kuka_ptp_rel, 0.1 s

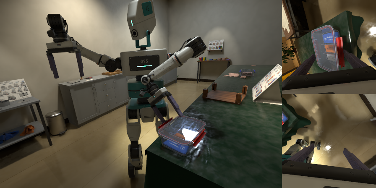R joints -3 119 27 100 -56 105 -157, 347 -413 377, 0 0 -100, 0 -100 0, 128. L joints 106 6 -120 118 75 -94 67, 411 124 109, 44 45 -77, -54 -55 -63, 120. Torso joints 327. Base. Camera 1052 -18 464, -95 -2 -30, 0 100 -8

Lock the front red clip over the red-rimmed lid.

R: PTP_REL {A1 0.01, A2 -0.05, A3 -0.03, A4 -0.02, A5 -0.04, A6 0.01, A7 -0.05}
L: PTP_REL {A1 0.48, A2 2.90, A3 0.96, A4 0.22, A5 0.83, A6 1.72, A7 -2.83}
